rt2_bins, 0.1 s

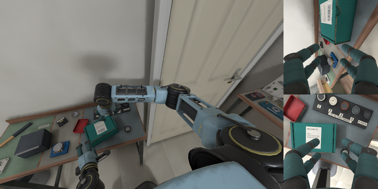R 519 -51 1025, 29 4 -96, 12 -99 0, 45, tips 18 -31 131, 19 31 131, -19 31 131, -19 -31 131. L 418 101 962, 86 7 -50, -50 -4 -87, 45, tips 18 31 131, 19 -31 131, -19 -31 132, -19 30 131. Base. Camera 124 -42 1519, 62 -36 -70, -51 -86 0

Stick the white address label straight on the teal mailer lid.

0 128 128 128 128 128 128 151 128 128 128 128 128 128 128 128 128 128 128 128 128 128 128 128 128 128 151 128 128 128 128 128 128 128 128 128 128 128 128 128 128 128
